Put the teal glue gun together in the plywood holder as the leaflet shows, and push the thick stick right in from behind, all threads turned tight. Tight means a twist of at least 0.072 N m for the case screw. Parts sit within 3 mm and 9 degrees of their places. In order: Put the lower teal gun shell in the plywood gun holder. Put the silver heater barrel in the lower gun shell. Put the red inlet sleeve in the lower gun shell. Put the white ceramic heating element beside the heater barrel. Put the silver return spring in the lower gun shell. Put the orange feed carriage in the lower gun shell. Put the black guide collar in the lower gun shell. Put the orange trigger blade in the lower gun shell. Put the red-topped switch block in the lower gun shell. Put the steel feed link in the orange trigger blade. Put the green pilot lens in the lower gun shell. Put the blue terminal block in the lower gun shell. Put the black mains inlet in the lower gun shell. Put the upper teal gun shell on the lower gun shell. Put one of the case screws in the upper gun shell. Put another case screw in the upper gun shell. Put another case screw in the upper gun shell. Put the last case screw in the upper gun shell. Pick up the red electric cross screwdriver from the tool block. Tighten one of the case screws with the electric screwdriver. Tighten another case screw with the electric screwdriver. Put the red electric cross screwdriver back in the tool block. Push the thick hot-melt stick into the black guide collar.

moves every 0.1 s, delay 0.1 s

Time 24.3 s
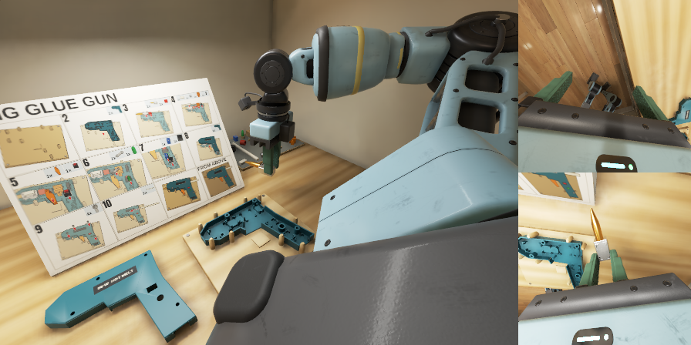C534 R506570356501600501536499593021e581511346 L413553191500600500491500600110e429523121 E430534

R475503469499464500500
R476503474499470500500
R476503477500473500500
R478502480500476500500
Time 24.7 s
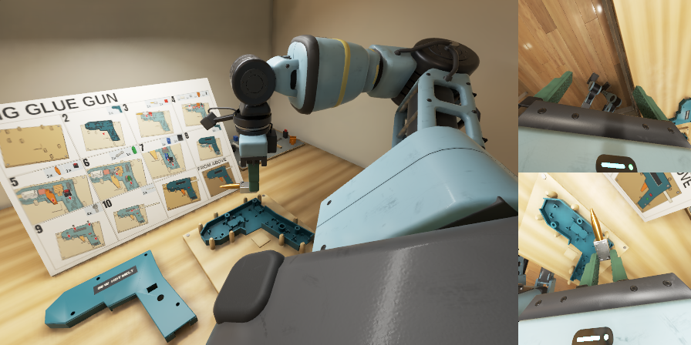C534 R496571343501600501484499599021e569522356 L413553191500600500491500600110e429523121 E430534

R482502483499479501500e477504509
R483502484499481501500e482476498
R482503483500481501500e479465493
R481507482500480501500
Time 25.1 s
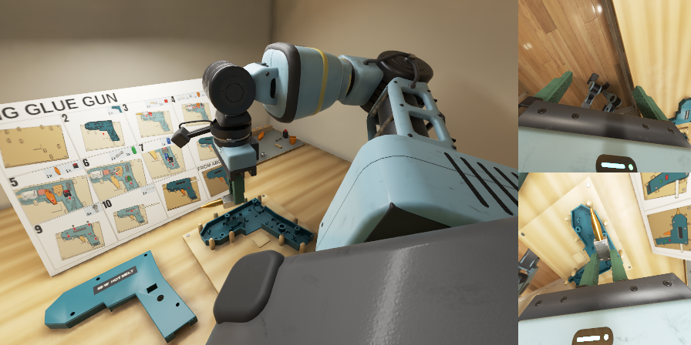C534 R487573335501600501453499588021e559515357 L413553191500600500491500600110e429523121 E430534

R484511485500483501500
R492514492500491501500
R497513498500497501500
hold
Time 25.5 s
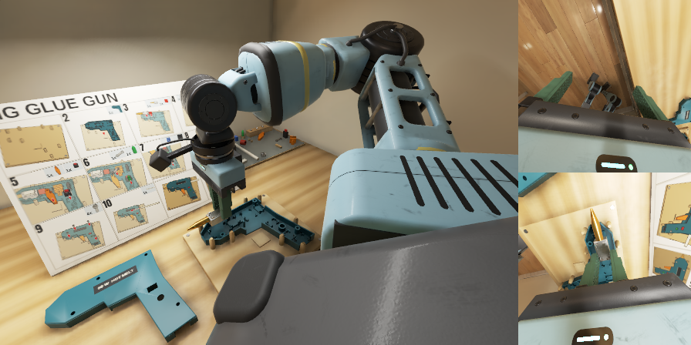C534 R482578330500600502436499577021e553512357 L413552191500600500491500600110e429523121 E430534

R500501500500500500500
hold
hold
R500501500
R501502499
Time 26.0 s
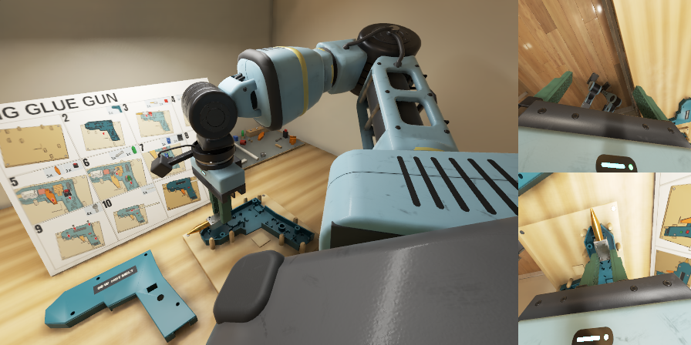C534 R482579330500600501436499577021e553512357 L413552191500600500491500600110e429523121 E430534

R503503497500501499500
R503504497
R502505498
R500506499
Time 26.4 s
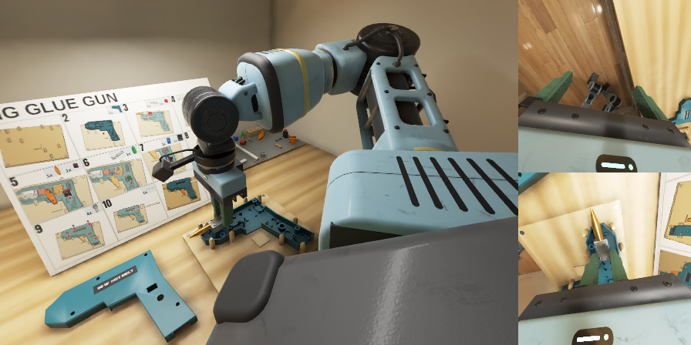C534 R483581329501600502437499577021e553512357 L413552191500600500491500600110e429523121 E430534

R500505500
R500504501
R500503500
R500500500
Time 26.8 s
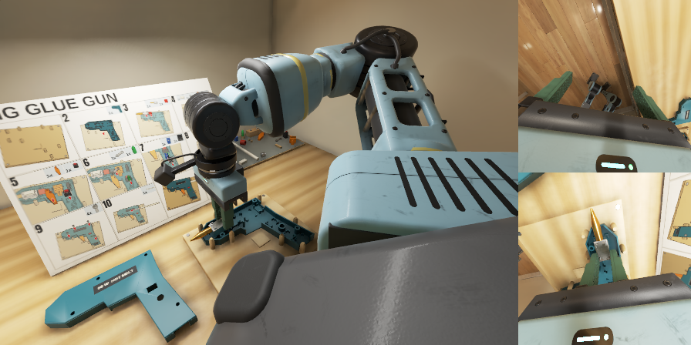C534 R483582329500600501437499577021e552513357 L413552191500600500491500600110e429523121 E430534

hold
hold
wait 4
R499500501
R499501502
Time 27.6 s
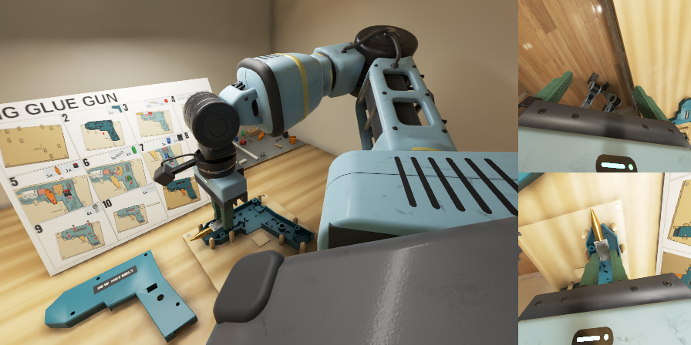C534 R483582329501600501437499577021e552512357 L413552191500600500491500600110e429523121 E430534

hold
hold
R500500499
R500501499
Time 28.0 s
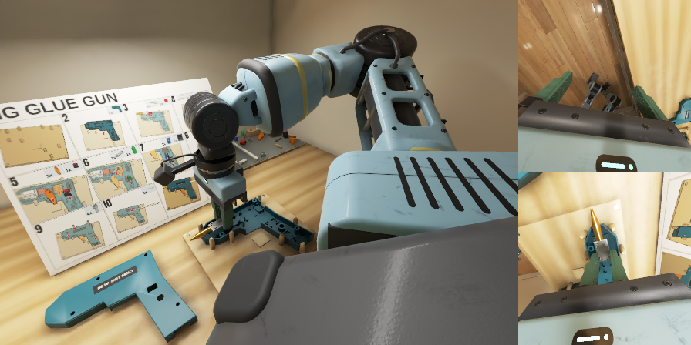C534 R483582329501600501437499577021e552512357 L413552191500600500491500600110e429523121 E430534

R500501499
R501501499
R501501499
R501502500
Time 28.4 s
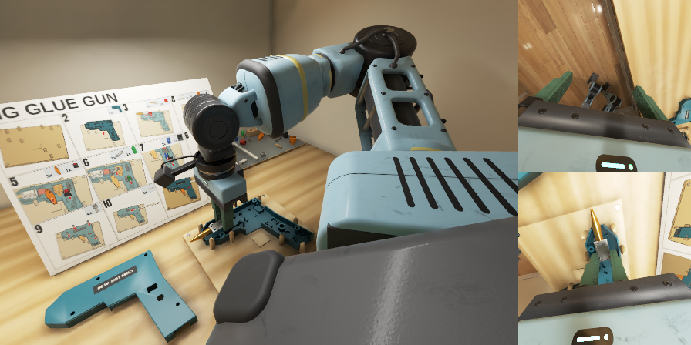C534 R483583329501600502437499578021e552512357 L413552191500600500491500600110e429523121 E430534

hold
R501501501
R500501501
R500501501
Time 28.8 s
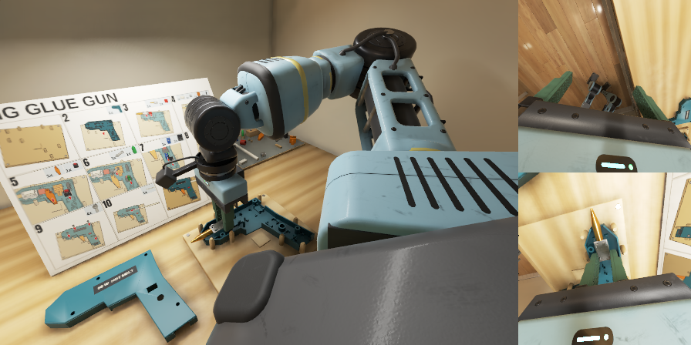C534 R483584329500600501437499577021e552513358 L413552191500600500491500600110e429523121 E430534

R500501501500500500500
R500501500
R500501500
R500501500
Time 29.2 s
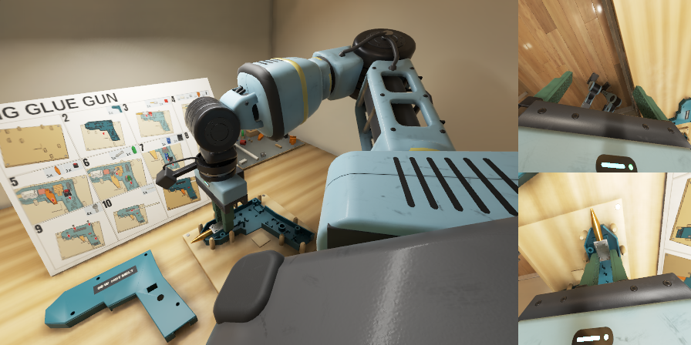C534 R483584329500600501437499577021e552513358 L413552191500600500491500600110e429523121 E430534

R500501500
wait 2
R500502500500500500510
R500502500500500500504
R500499500
R500490500
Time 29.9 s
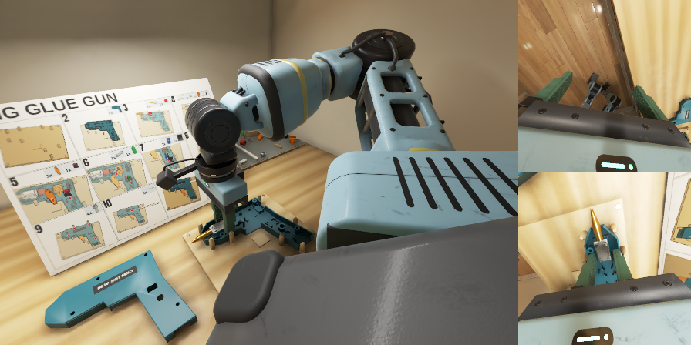C534 R483584329500600501437499577025e552513358 L413552191500600500491500600110e429523121 E430534

R500482500
R499475500
R499475501500500500507
R498485501
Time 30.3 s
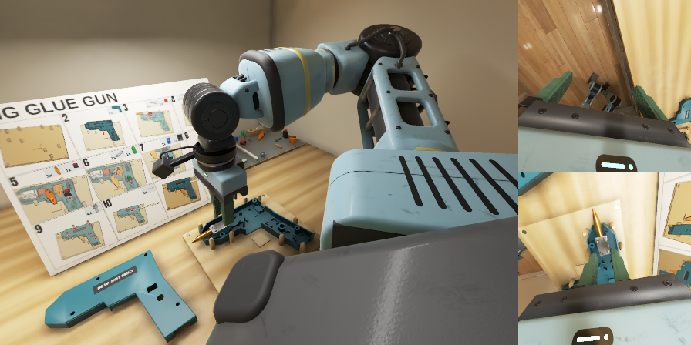C534 R483576329500600501437499578025e554510356 L413552191500600500491500600110e429523121 E430534

R498495502
hold
hold
hold
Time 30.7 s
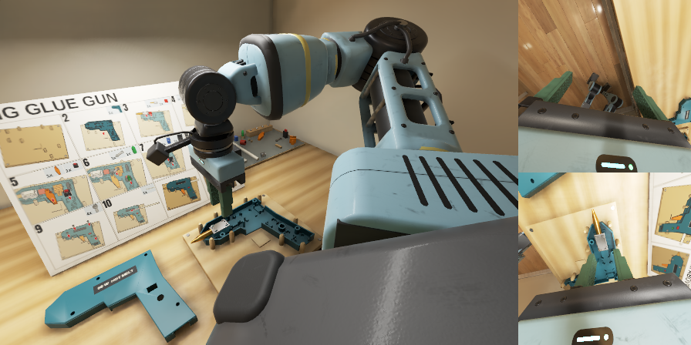C534 R482573330500600501437499577032e554510356 L413552191500600500491500600110e429523121 E430534

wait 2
B500499500
B502493501
B503487503
B504484504
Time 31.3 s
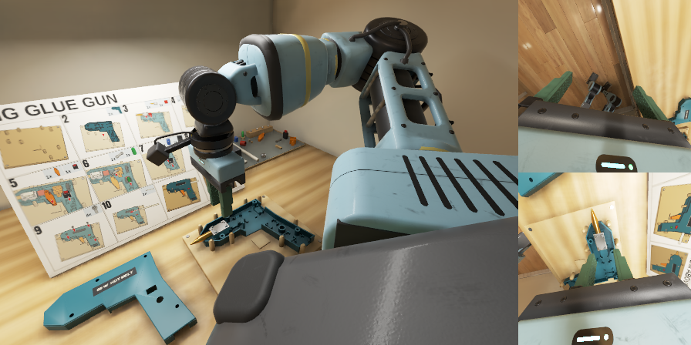C533 R482573330500600501437499577032e554510356 L413553191500600500491500600110e429523121 E430533

B503488503
R500500499
hold
hold
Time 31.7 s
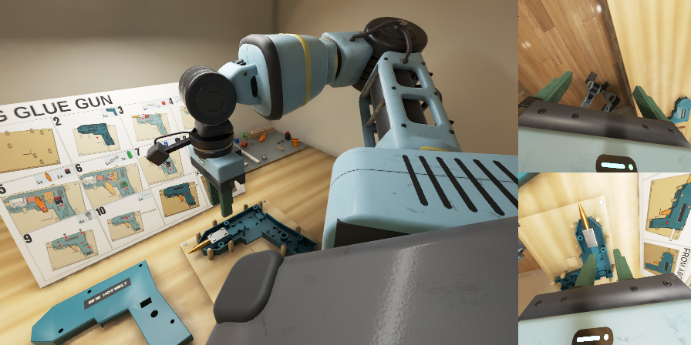C534 R482573330500600501437499577032e554510356 L413552191500600500491500600110e429523121 E430534

hold
hold
hold
hold
R504499508500503500500
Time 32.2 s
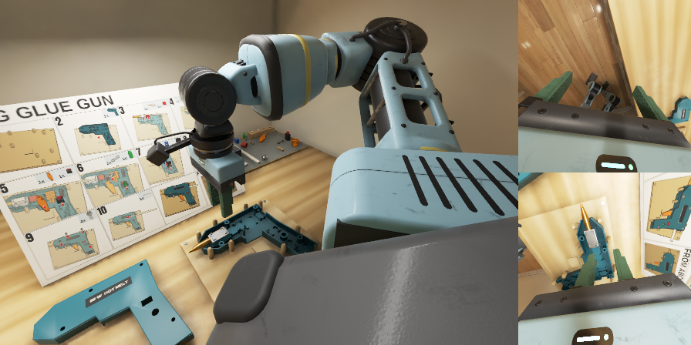C534 R482573330500600501437499577032e554510356 L413552191500600500491500600110e429523121 E430534

R508499517500507500500
R511498523500510500500
R513497528500512500500
R514498529500512500500
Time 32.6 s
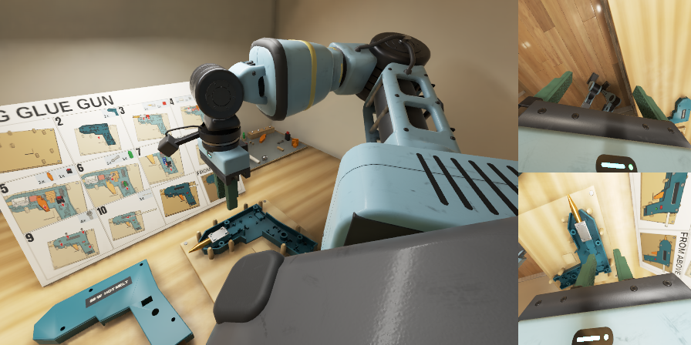C534 R486573338500600501446499584032e561520358 L413552191500600500491500600110e429523121 E430534

R515498531500513499500e520510497
R516497534500514499500e522485488
R518496536501515500500e521480485
R518497542501517500500
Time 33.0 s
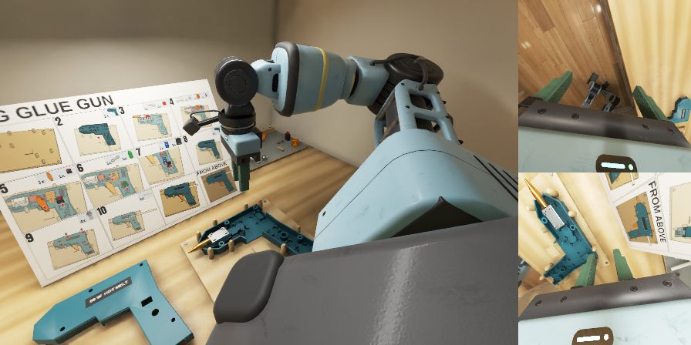C534 R493571352500600500465500594032e571519355 L413553191500600500491500600110e429523121 E430534

R517498552500519500500
R512499558500519500500
R506500560501517500500
R500502558501515499500
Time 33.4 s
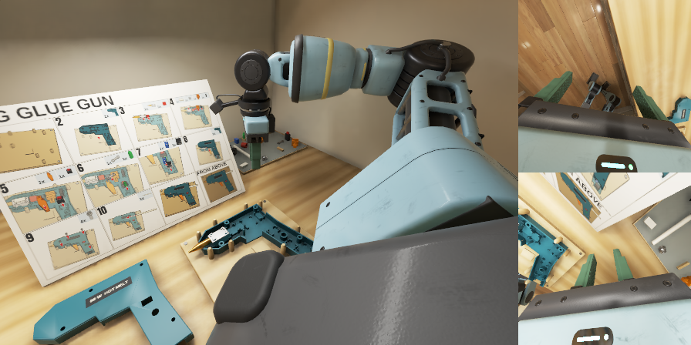C534 R499570375500600500492500600032e572518354 L413553191500600500491500600110e429523121 E430534

R495503554501513499500
R492503548501512500500
R492503539500510500500e477510510
R493504532500508500500e478493504
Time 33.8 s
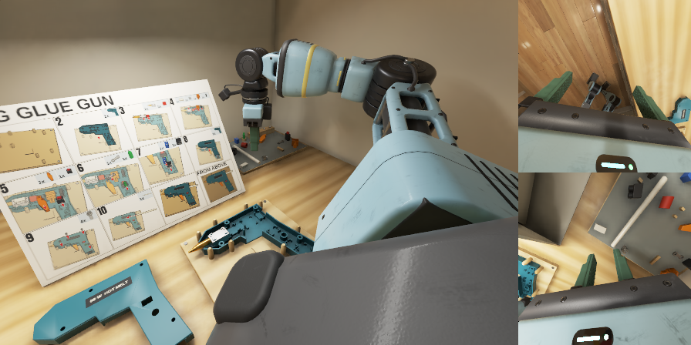C534 R497571397500600500512500599032e562525359 L413553191500600500491500600110e429523121 E430534

R492503529501507500500e476485502
R490502529501508500500
R488503531501509500500
R487504533501509501500
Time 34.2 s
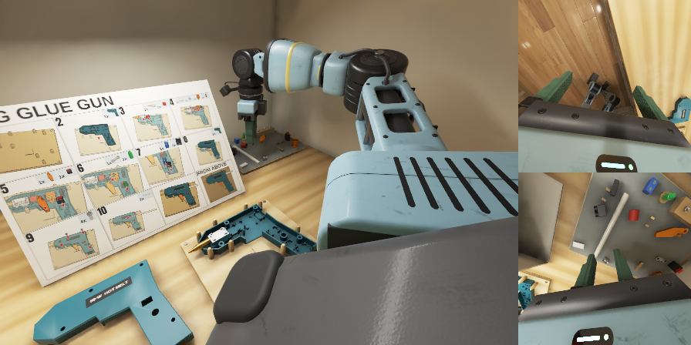C534 R493572411501600500524500597032e548519360 L413553191500600500491500600110e429523121 E430534

R487505532500508501500
R488507530500508500500
R490510523501506500500
R494513512501503501500
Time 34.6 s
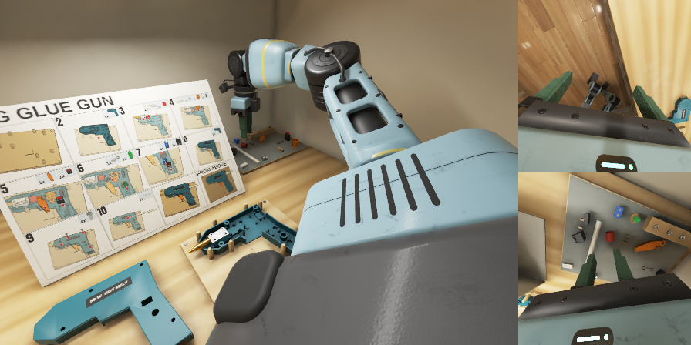C534 R488575424500600500536500593032e530521361 L413553191500600500491500600110e429523121 E430534

R498512505
R500506501500501500500
R499502500
hold
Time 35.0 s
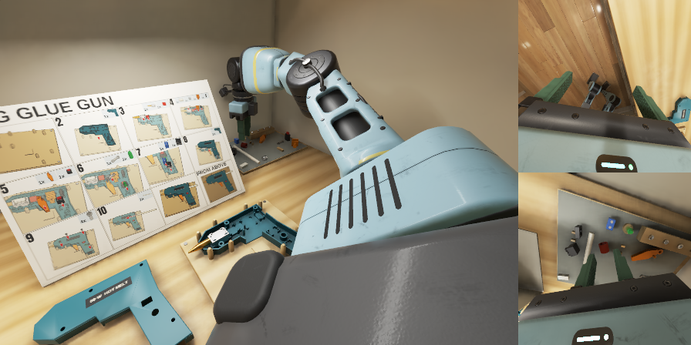C534 R486578426500600500538500593032e528523361 L413553191500600500491500600110e429523121 E430534

hold
R500509500500499500493
R500517500
R500519500
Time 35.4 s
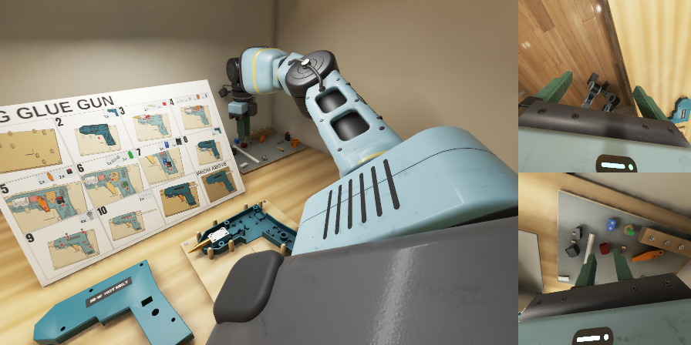C534 R486581426500600500537500593025e528524362 L413553191500600500491500600110e429523121 E430534

R500515500
R499509500
hold
hold
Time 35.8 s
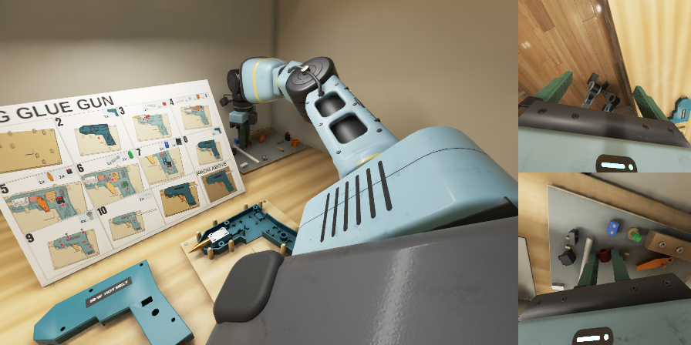C534 R486587426500600500537500593025e528526362 L413553191500600500491500600110e429523121 E430534

R500499500500500500488
hold
hold
hold
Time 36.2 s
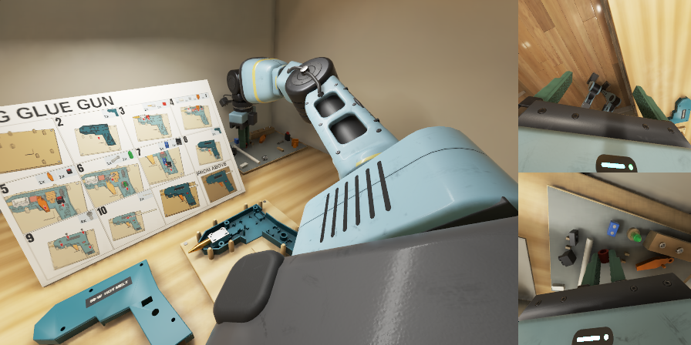C534 R486586426500600500537500593017e528525362 L413553191500600500491500600110e429523121 E430534

R500500500500500500495
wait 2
R500490500
R500480499
R502473493500499500500
R506472486500498500500
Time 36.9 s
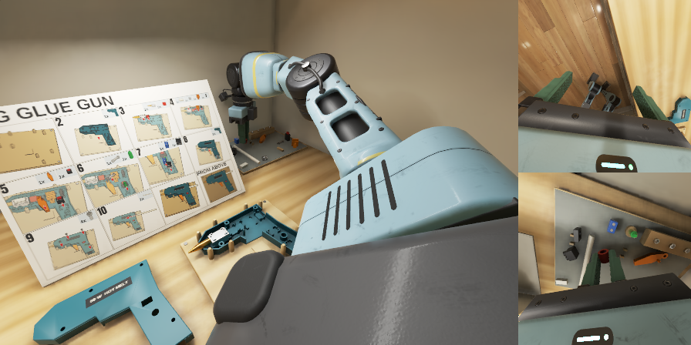C534 R486579425500600500536500593017e530522361 L413553191500600500491500600110e429523121 E430534

R510480477499497500500
R512490469499496500500
R512496468499496500500
R510497471499496499500
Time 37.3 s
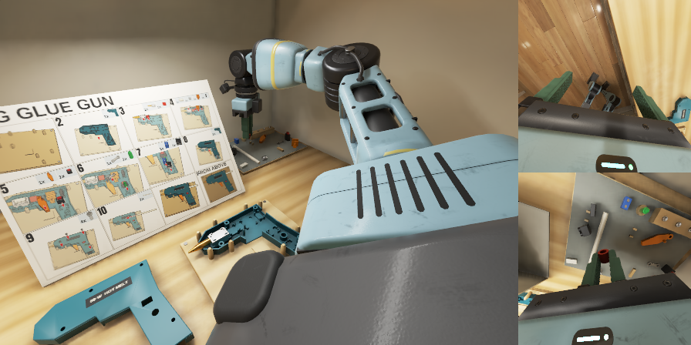C534 R491573413500600500531500595017e548520361 L413553191500600500491500600110e429523121 E430534

R508498474499496499500
R508498474500496500500
R508498474500495500500e523517499
R506497471499494500500e519504496
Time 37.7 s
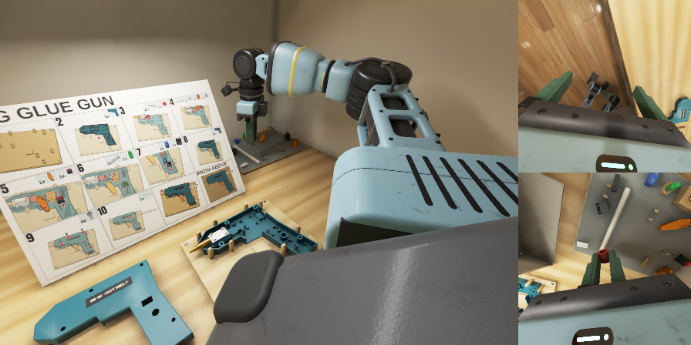C534 R495572402500600501525499597017e560527360 L413553191500600500491500600110e429523121 E430534

R504495466499492499500e518487491
R504494463500490499500e517474487
R503495458500488500500e518477486
R499496448499484500500e516484488
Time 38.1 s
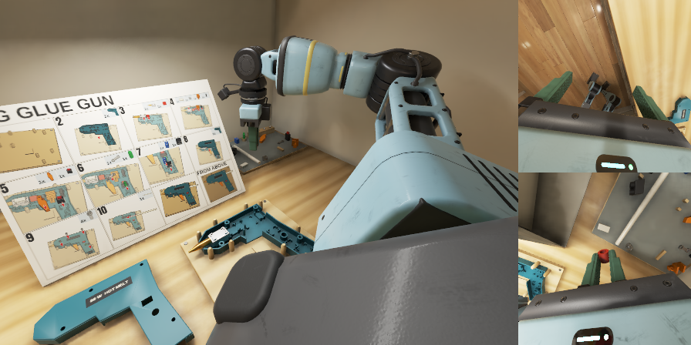C534 R497570385500600501510499599017e568519356 L413553191500600500491500600110e429523121 E430534

R494498440499479500500
R490501439499477500500
R487504439499476500500
R486507439499475500500
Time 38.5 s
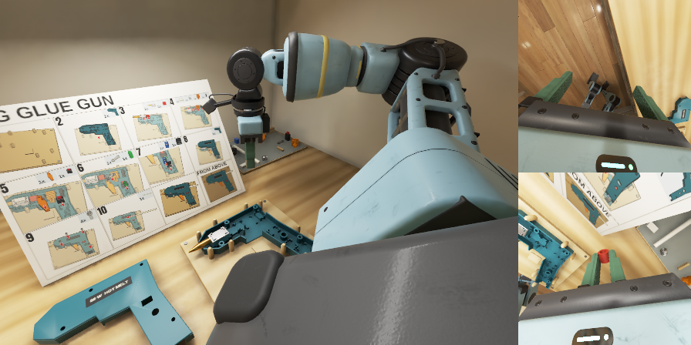C534 R494570359501600501477499597017e570517354 L413552191500600500491500600110e429523121 E430534

R486507441499476500500
R487507445499478500500
R488508452499480500500
R490509462499484500500
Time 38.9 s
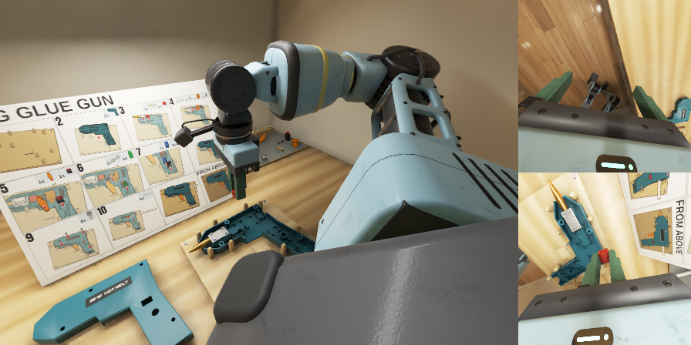C534 R489573335501600502446499584017e562518357 L413552191500600500491500600110e429523121 E430534

R492511473499489501500
R495514486499494501500e489499502
R498512495e494503502
R499506499e498502501
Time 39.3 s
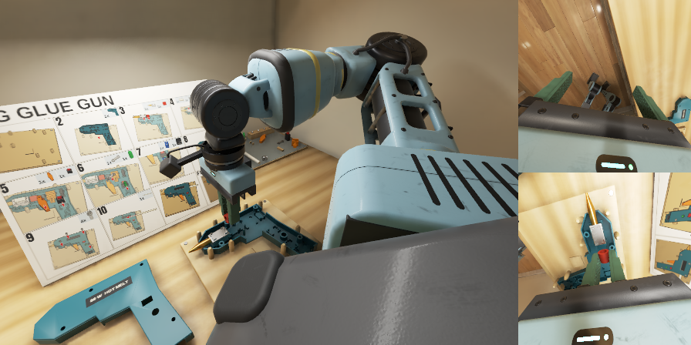C534 R487579328501600501437499578017e557515357 L413552191500600500491500600110e429523121 E430534

Re499502501
hold
hold
R500501500
R501503499
